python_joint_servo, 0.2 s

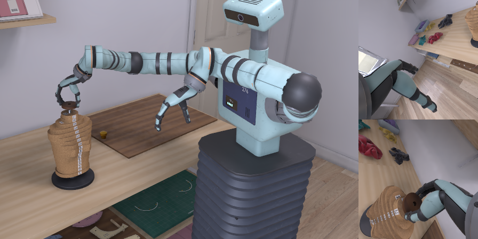R joints 73 56 -41 87 92 -131 124, 603 -315 1073, -1 1 -100, 71 -71 -2, 47, tips 13 7 105, 18 67 105, 4 67 105. L joints 116 69 -78 127 113 -99 116, 432 119 1155, 0 0 -100, -100 0 0, 81, tips 13 10 103, 18 -89 104, 3 -90 105. Torso joints 258. Base. Camera 984 1028 1668, -48 -77 -42, -86 51 6
right.servo_j([1.272, 0.975, -0.720, 1.517, 1.612, -2.295, 2.161])
right.gripper.move(0.047)
right.move_thumb(0.013, 0.007, 0.105)
right.move_index(0.018, 0.067, 0.105)
right.move_middle(0.004, 0.067, 0.105)
left.servo_j([2.030, 1.201, -1.368, 2.213, 1.972, -1.730, 2.023])
left.gripper.move(0.081)
left.move_thumb(0.013, 0.010, 0.103)
left.move_index(0.018, -0.089, 0.104)
left.move_middle(0.003, -0.090, 0.105)
torso.move(0.258)
base.move(0.000, 0.000, 0.000)

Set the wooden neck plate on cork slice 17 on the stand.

right.servo_j([1.253, 0.974, -0.720, 1.524, 1.590, -2.274, 2.154])
right.gripper.move(0.032)
right.move_thumb(0.015, 0.022, 0.104)
right.move_index(0.018, 0.058, 0.104)
right.move_middle(0.004, 0.061, 0.104)
